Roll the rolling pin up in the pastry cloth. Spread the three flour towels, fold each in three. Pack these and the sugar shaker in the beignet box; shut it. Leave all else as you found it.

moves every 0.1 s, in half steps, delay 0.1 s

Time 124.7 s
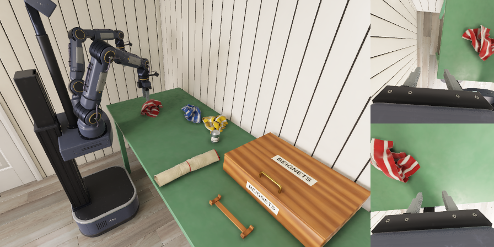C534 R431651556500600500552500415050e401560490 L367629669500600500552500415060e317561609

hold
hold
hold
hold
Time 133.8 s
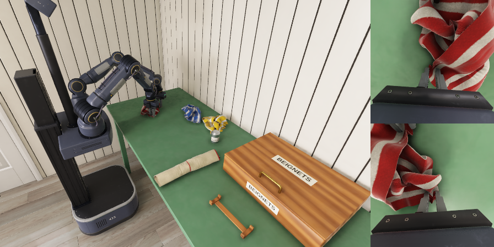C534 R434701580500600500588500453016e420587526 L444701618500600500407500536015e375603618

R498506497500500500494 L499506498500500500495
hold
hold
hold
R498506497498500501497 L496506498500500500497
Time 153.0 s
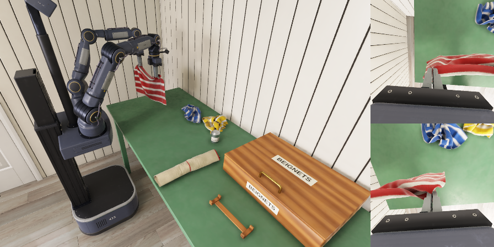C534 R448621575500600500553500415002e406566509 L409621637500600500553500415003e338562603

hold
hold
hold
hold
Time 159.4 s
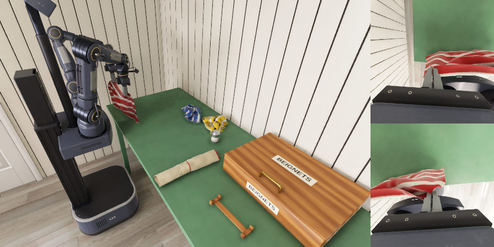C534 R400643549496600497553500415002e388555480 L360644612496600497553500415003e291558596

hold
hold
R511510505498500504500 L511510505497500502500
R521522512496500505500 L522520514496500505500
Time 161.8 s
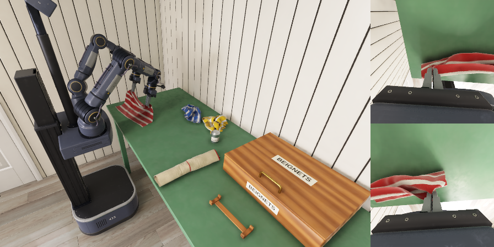C534 R430673568469593481553500415002e417578518 L390673631470593481553500415003e352572610

R523526515496500508500 L523524515496500508500
R522524514495500506500 L525524514496500508500
R521522512495500506500 L523524511496500505500
R522524514497500507500 L521524512496500505500
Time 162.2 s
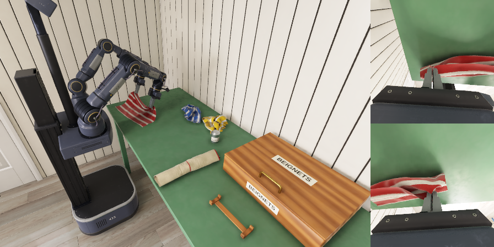C534 R434677571465591478553500415002e421585523 L395677633465591478553500415003e359579612

R522524514497500507500 L522524514495500506500
R522524514495500506500 L525524514496500508500
R524524512495500506500 L523524515496500508500
R524524512496500508500 L522522514496500508500
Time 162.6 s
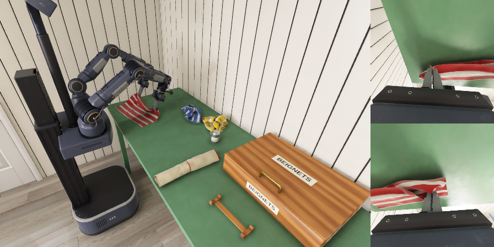C534 R439683574460588475553500415002e424594529 L400683637460588475553500415003e366588615

R520522510497500507500 L518522512496500505500
R515522511498500504500 L516522508498500504500
R514522509498500504500 L516522508498500504500
R516524508496500505500 L516522508496500505500
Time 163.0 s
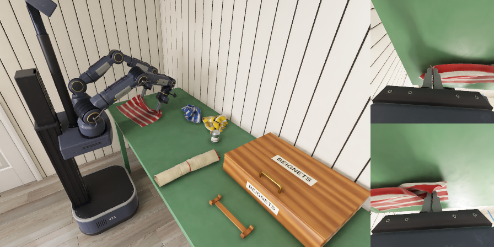C534 R444688577456586473553500415002e427605534 L405688640456586473553500415003e372598618

R516522508496500505500 L516522508496498505500
R516522508498500504500 L516522508498498504500
R516522508498502504500 L514520509498500504500
R516520508498502504500 L513520508498500504500
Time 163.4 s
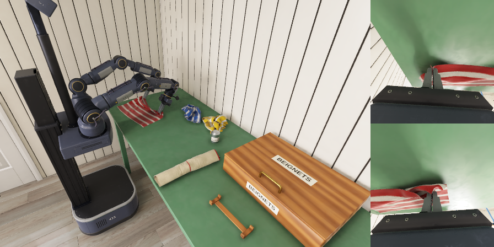C534 R448693579453583471553500415002e428616538 L408693642453583470553500415003e376609620

R508512504497500502500 L508512504
L502502499498500501500
hold
hold
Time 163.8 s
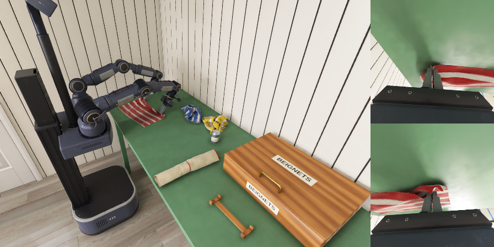C534 R449695580451582469553500415002e428626541 L410695643452582469553499415003e378616620

hold
hold
hold
R496498495
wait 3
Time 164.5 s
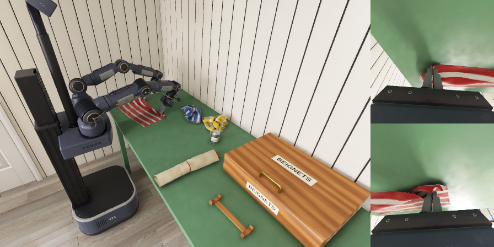C534 R449696580451582469553500415002e428626541 L410695643452582469553499415003e378616620

R504492499504500495500 L504498502504500495500
R510484503507500490500 L509498509506500491500
R512480503509500486500 L511496509507500490500
R512482503509500486500 L510496507506500491500
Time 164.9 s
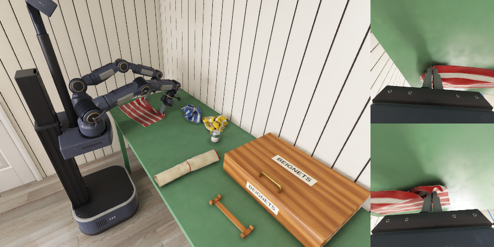C534 R451694581454584471553500415002e428622540 L411695644454584471553499415003e378615620

R512482503508500487500 L510496507506500491500
R514482505508500487500 L510496507507500490500
R514482505508500487500 L510496507507500490500
R511482505509500489500 L510496507506500491500
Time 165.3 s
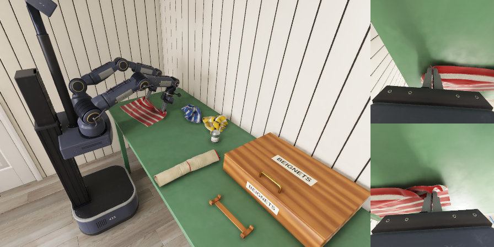C534 R454691582463590477553500415002e428613538 L414695646460588475553500415003e377612620

R506488501
L502498499
L499498498502498499500
R499500498 L499498498
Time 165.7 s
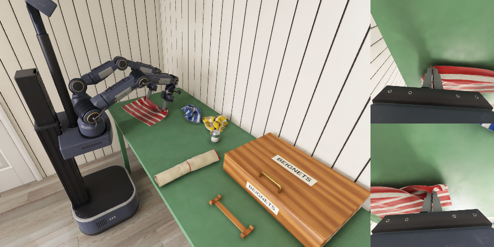C534 R456688583468593480553500415002e427609536 L415695647464590477553500415003e377610620

hold
hold
hold
R500498497500500497513 L499498498500502500512
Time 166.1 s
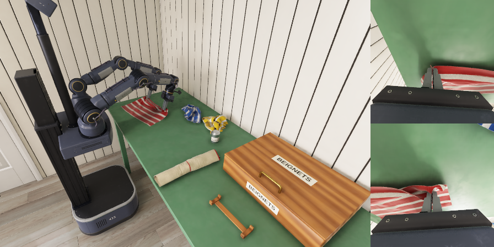C534 R456688583468593480553500415002e427609536 L416695647464591478553500415003e376610620

R503496498500500497528 L500496500500500497528
R503494498 L500494503
R502494499502500499531 L500494503502500499532
R502492499504500495500 L501490502504500495500
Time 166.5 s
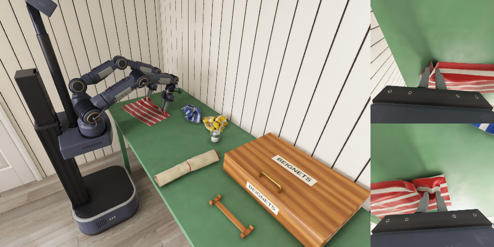C534 R457688583469593480553500415033e427609536 L416694648465591478553500415028e376609620

R503486498505500494508 L501486502504500492512
R503482498504500495500 L501482504504500492500
R503482498503500493500 L501482502506500491500
R495476489506500488500 L493468493509500489500
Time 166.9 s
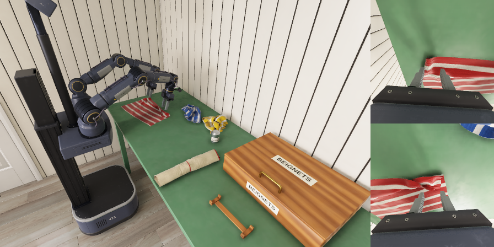C534 R457685583473595483553500415041e427605535 L416691649470593481553499415040e374606620

R486466478511500485500 L479454485511500485500
R482460471512500482500 L475446479513500481500
R482462471510500483500e479432451 L475448479512500479500
R481462474510500483500 L477448482512500479500
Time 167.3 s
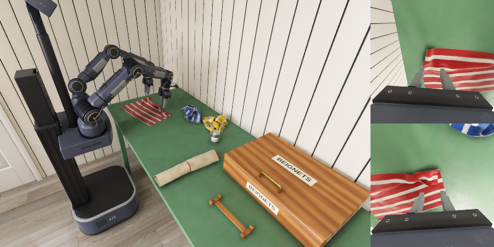C534 R454678578486598491553500415041e422587524 L412681645484598490553500415040e363585615

R480460472512500482500 L477446482513500481500
R480460472512500482500 L476444480513500481500
R483462473511500485500 L477448482512500482500
R488476484506500491500 L486468488
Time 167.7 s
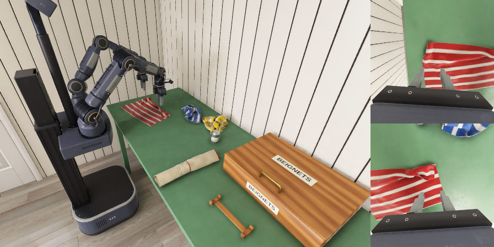C534 R451670573497600498553500415041e417576516 L408671642497600498553500415040e353573610

L494488495502500496500
R500500500500500500500
R499500498
L499498498
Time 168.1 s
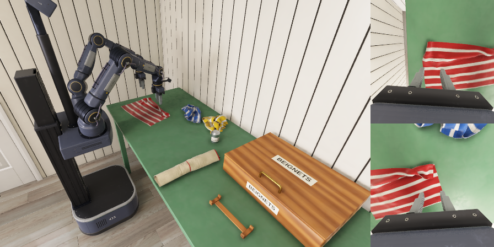C534 R450668572500600500553500415041e414573513 L407668641501600500553500415040e348569608

R496502495 L496500495
R488514487500496500500 L476514480500498500500
R477528475500494500500 L454530467500496500500
R472536468500492500500 L442536458500494500500
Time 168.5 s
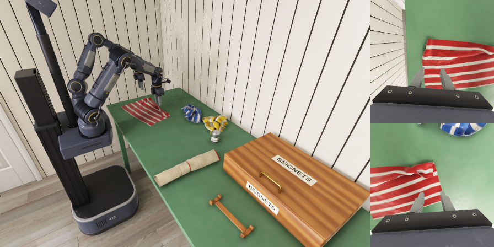C534 R448671570500600500555500416041e414572512 L403671639500600500554500416040e347568608

R471536467500490500500 L443536455500494500500
R472538468500490500500 L444536457500494500500
R471538469500490500500 L442536458500494500500
R471536469500492500500 L445536458500494500500
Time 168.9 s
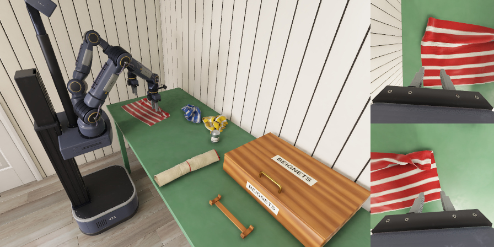C534 R442680562500600500561500421041e414571509 L390680629501600500558500419040e341564605

R471536467500492500500 L443538455500494500500
R472536468500490500500 L444536457500494500500
R472536468500490500500 L442536458500492500500
R472538468500490500500 L442538458500492500500
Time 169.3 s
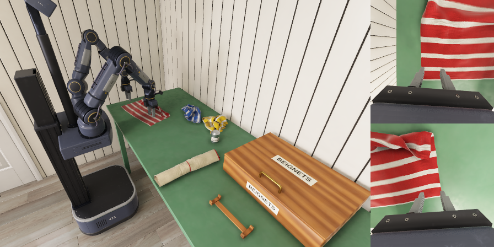C534 R436687557500600500566500425041e414571509 L379687621501600500561500421040e339563604

R473534470500492500500 L446534460
R484520482 L467520475498498501500
R493506493
hold
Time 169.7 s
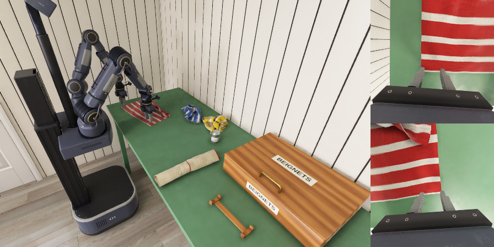C534 R432693552500600500569500428041e414572509 L370694614500600500564499423040e341563603

hold
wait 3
R500500500
hold
hold
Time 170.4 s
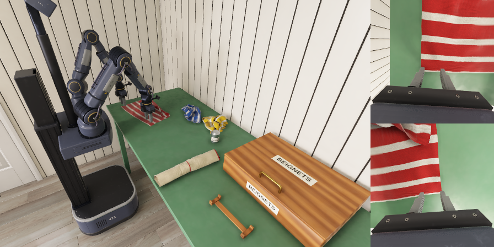C534 R432693552500600499569500428041e414572509 L370693614500600499564499423040e341563603

hold
R499510498 L499510498
R499522498 L499522498
R499526498 L499528498
R500524500 L500526497
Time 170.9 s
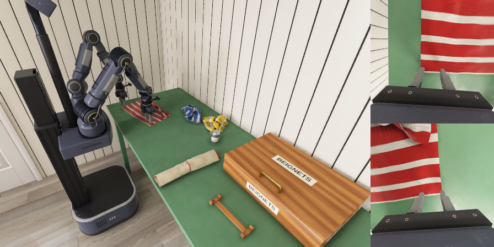C534 R432696552500600499569500428041e415573511 L370696614500600499564499423040e343564604

R499518498 L500518497
R499512498 L499512498
R497510500 L499508498
R499508498 L499508498
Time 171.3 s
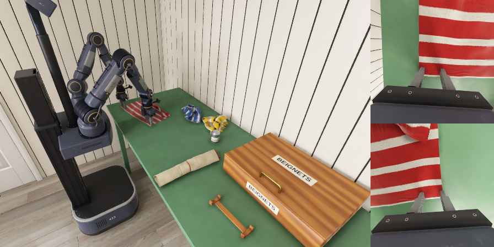C534 R432701552500600499569500428041e417576514 L371701614500600499564499423040e348567605

R499506498
R497506500500500500493 L499508498500500500494
R496506501 L500506497
R495506504500500500492 L502506496500500500492
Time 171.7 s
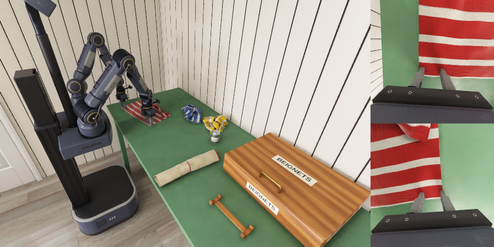C534 R432701552500600500569500428040e417576514 L371701614500600500564500423040e348567605

R494506505 L503506493
R494506502500500500492 L503506493500500500492
R492506503 L503506493
R492506503500498500492 L503506493500500500492
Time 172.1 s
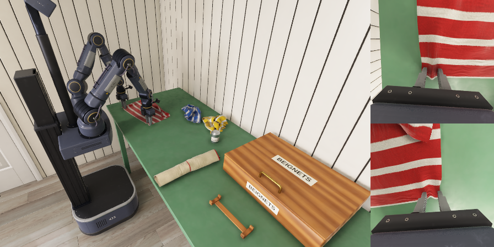C534 R432701553500600500569500428027e417576514 L371701613500600500564500423026e349567604

R492506503 L504506492
R494506502500500500492 L503506493500500500493
R492506503 L503506493
R492506503498500501496 L502506496500500500496
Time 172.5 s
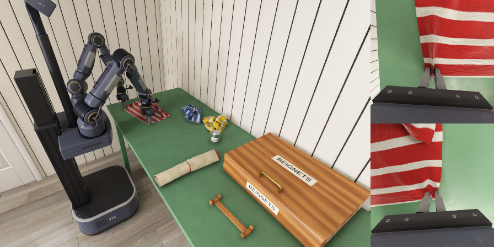C534 R431701554500600500570500428012e416576515 L372701612500600500564500423012e350567603

R492506503 L504506495
R494506502500500500497 L504506495500500500497
R492506503 L503506493
R493506500 L503506493
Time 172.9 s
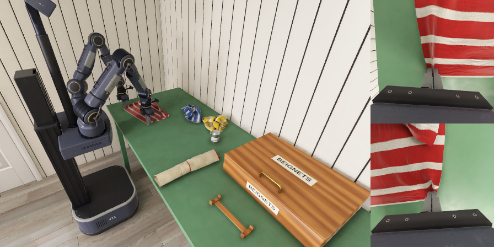C534 R430701555500600500569500428000e416576516 L373701611500600500564500423003e350568603

R493506500
L500506497500500500497
hold
hold
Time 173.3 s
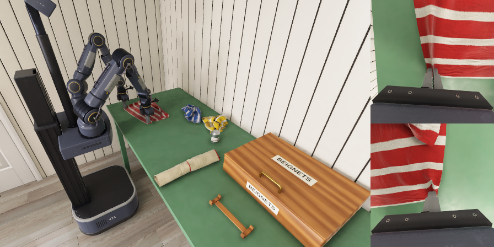C534 R430701555501600500569500428000e415576516 L374701611500600501564500423003e351568602

hold
R496496498 L500496497
R496486498 L500486497
R497476500 L498478497
R497472500 L496474498
